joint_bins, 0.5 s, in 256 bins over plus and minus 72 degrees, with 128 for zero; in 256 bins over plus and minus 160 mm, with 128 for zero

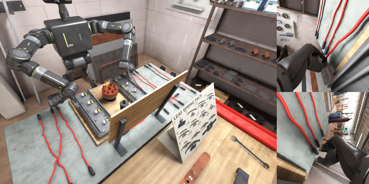R joints 95 32 -127 80 95 -108 119, 391 -329 49, -64 -2 -77, 3 -100 0, 17, tips 15 25 124, 15 70 126, 6 44 75, -10 40 67, -21 39 60. L joints 99 27 -134 85 97 -102 122, 386 308 44, -61 8 -79, -12 -99 0, 2, tips 15 -35 124, 16 -60 126, 7 -44 64, -10 -42 56, -21 -40 51. Torso joints 326. Base. Camera 1202 -326 764, -53 50 -68, 66 75 5

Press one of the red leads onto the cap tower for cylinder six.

128 128 128 128 128 128 128 46 128 128 128 128 128 128 128 128 128 128 128 128 128 128 128 143 148 137 142 134 130 112 0 128 128 128 128 128 128 128 127 127 128 128 128 128 127 127 128 128 128 128
